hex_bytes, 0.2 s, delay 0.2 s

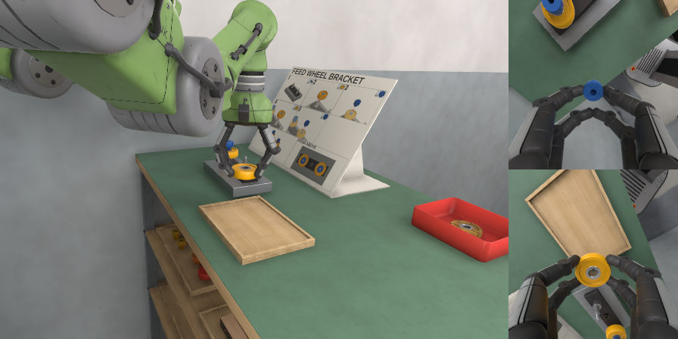R -7 228 650, 0 100 0, -100 0 4, 36, tips 19 -26 146, 18 26 146, -18 26 146, -18 -26 146. L -209 188 839, 0 100 0, -23 0 -97, 22, tips 18 19 146, 18 -19 147, -18 -6 142, -18 6 142. Base. Camera 323, 2 33 94, 100 -5 0

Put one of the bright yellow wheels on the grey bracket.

7457EA7D68077E742AD6B800800800800800800800800800800800800800800800800800800F278008008008008007F3800800800800800800800800800
